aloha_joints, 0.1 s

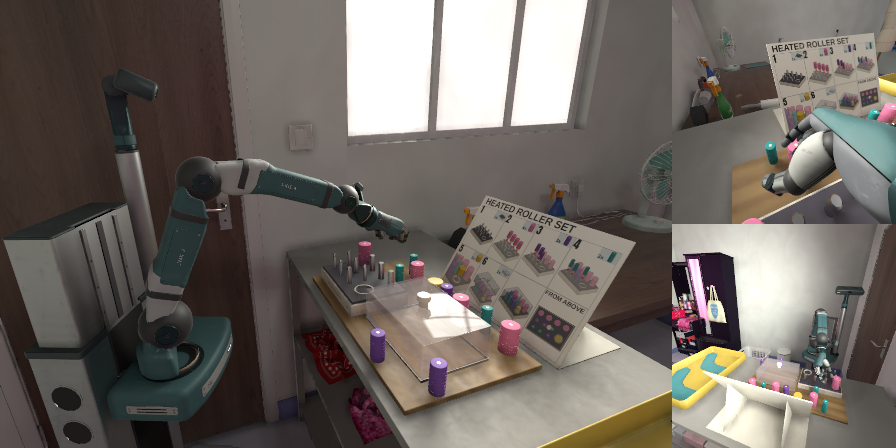R joints -29 14 97 19 61, 602 341 150, 12 67 -74, 96 -27 -9, 32, tips 15 15 124, 15 79 125, 6 43 74. Torso joints 411. Base. Camera 501 -704 550, -6 95 -32, 100 5 -2
[-0.504, 0.244, 1.689, 0.338, 1.065, 0.33, 0.015, 0.015, 0.124, 0.015, 0.079, 0.125, 0.006, 0.043, 0.074, 0.411, 0.000, 0.000, 0.000]

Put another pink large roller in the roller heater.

[-0.448, 0.355, 1.596, 0.342, 1.135, 0.33, 0.015, 0.014, 0.124, 0.015, 0.079, 0.125, 0.006, 0.043, 0.074, 0.411, 0.000, 0.000, 0.000]
